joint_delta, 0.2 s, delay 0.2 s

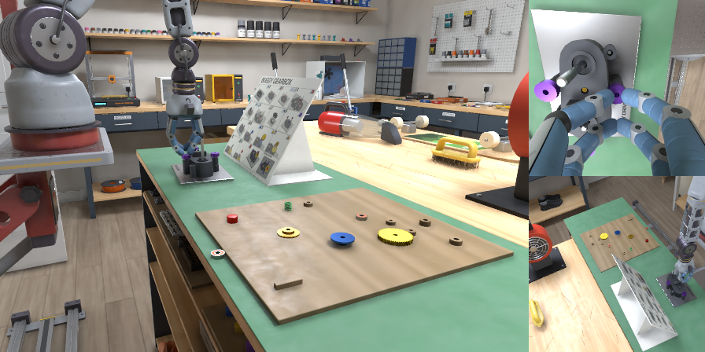R joints -22 28 144 34 9 169, 513 143 78, -3 8 -100, -100 1 3, 7, tips 18 -10 147, 18 13 147, -18 5 146, -18 -5 145. Torso joints 520. Base. Camera 286 -894 289, 40 88 -27, 91 -41 0

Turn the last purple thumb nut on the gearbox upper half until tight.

R497500493414527363498t500496500i500501499m500509501r500492501 B500500500
